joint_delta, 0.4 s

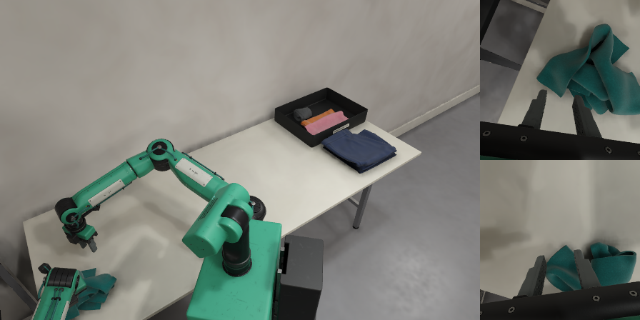R joints 107 25 -111 80 -72 80 -28, 676 -131 967, -1 0 -100, -98 19 1, 41. L joints 99 32 -97 105 78 -73 43, 628 77 966, 36 -12 -93, -52 -85 -10, 38. Torso joints 575. Base. Camera -79 491 2039, 17 -74 -65, -98 -20 -3

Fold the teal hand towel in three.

R492480488488504483669500 L493503492512471516485500
